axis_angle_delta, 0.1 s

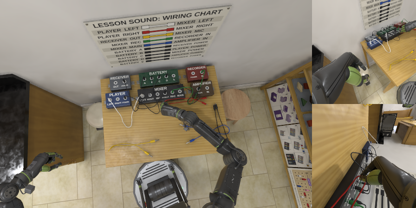R 600 -260 902, 77 -13 -63, 17 99 1, 0, tips 15 41 125, 17 51 125, 6 45 63, -10 41 57, -21 42 51. L 501 358 1073, -19 -38 -91, -90 43 2, 6, tips 15 -32 124, 15 -62 125, 6 -44 74, -10 -40 66, -22 -39 60. Base. Camera 405 -123 1965, 20 -8 -98, -38 -92 0

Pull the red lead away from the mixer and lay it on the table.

right position: -0.2 0.8 3.3; rotation: 0.31 0.95 0.01 0.5; gripper: 0.0; thumb: 0.2 1.9 -0.7; index: 0.3 -1.7 -0.7; middle: 0.0 0.0 0.0; ring: 0.0 0.2 -0.1; little: 0.1 0.0 0.0
left position: 0.0 0.0 0.0; rotation: -0.96 0.28 0.09 0.1; gripper: 0.6; thumb: 0.0 0.1 0.0; index: -0.1 0.0 0.0; middle: 0.0 0.0 0.0; ring: 0.0 0.0 0.0; little: 0.0 0.0 0.0
base: 0.0 0.0 0.0
